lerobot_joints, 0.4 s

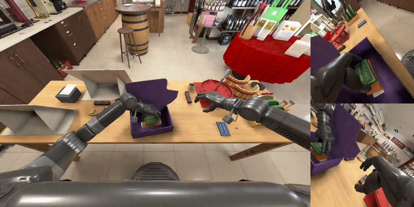R joints 16 78 -32 124 62 -27 11, 418 -258 1001, 28 20 -94, 77 53 34, 51, tips 15 14 124, 24 80 126, 6 80 125, -10 40 66, -21 39 60. L joints 35 26 -50 97 63 -69 -33, 407 28 868, 0 0 -100, -18 98 0, 81, tips 15 -1 124, 23 -98 127, 7 -95 125, -10 -42 56, -22 -42 51. Torso joints 379. Base. Head 0 52. Camera 67 -2 1464, 62 0 -78, 0 -100 0
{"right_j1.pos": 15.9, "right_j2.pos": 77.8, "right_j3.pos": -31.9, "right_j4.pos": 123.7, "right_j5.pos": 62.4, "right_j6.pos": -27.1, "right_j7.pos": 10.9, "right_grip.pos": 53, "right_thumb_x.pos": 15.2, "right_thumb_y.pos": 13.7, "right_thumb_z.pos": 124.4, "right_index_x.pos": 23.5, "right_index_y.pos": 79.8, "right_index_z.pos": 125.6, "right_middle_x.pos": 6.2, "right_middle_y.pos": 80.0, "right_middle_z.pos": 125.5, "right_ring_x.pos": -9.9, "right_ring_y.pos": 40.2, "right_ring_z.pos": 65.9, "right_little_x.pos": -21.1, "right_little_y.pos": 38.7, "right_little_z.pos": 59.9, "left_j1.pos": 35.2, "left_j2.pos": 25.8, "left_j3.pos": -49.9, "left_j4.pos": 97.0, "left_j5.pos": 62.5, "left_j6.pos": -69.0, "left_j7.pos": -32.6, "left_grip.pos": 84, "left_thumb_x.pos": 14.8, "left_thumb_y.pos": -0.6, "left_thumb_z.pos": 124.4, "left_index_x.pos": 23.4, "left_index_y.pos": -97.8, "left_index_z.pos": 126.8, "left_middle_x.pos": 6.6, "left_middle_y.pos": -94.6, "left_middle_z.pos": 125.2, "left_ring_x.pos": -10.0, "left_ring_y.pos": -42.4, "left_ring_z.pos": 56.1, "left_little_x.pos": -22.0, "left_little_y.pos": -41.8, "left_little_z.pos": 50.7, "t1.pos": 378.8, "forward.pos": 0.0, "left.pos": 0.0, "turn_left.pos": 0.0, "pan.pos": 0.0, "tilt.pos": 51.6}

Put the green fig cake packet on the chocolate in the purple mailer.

{"right_j1.pos": 15.8, "right_j2.pos": 77.8, "right_j3.pos": -31.9, "right_j4.pos": 123.7, "right_j5.pos": 62.6, "right_j6.pos": -27.0, "right_j7.pos": 10.8, "right_grip.pos": 54, "right_thumb_x.pos": 15.3, "right_thumb_y.pos": 13.0, "right_thumb_z.pos": 124.4, "right_index_x.pos": 23.5, "right_index_y.pos": 79.9, "right_index_z.pos": 125.6, "right_middle_x.pos": 6.2, "right_middle_y.pos": 80.1, "right_middle_z.pos": 125.5, "right_ring_x.pos": -9.9, "right_ring_y.pos": 40.2, "right_ring_z.pos": 65.8, "right_little_x.pos": -20.8, "right_little_y.pos": 38.6, "right_little_z.pos": 59.9, "left_j1.pos": 33.9, "left_j2.pos": 25.5, "left_j3.pos": -50.5, "left_j4.pos": 95.1, "left_j5.pos": 61.7, "left_j6.pos": -66.7, "left_j7.pos": -34.6, "left_grip.pos": 69, "left_thumb_x.pos": 15.1, "left_thumb_y.pos": -9.9, "left_thumb_z.pos": 125.5, "left_index_x.pos": 23.3, "left_index_y.pos": -96.5, "left_index_z.pos": 127.0, "left_middle_x.pos": 6.6, "left_middle_y.pos": -85.6, "left_middle_z.pos": 125.2, "left_ring_x.pos": -10.4, "left_ring_y.pos": -41.9, "left_ring_z.pos": 56.7, "left_little_x.pos": -21.7, "left_little_y.pos": -41.7, "left_little_z.pos": 50.5, "t1.pos": 378.9, "forward.pos": -0.1, "left.pos": 0.0, "turn_left.pos": 0.0, "pan.pos": 0.0, "tilt.pos": 51.5}
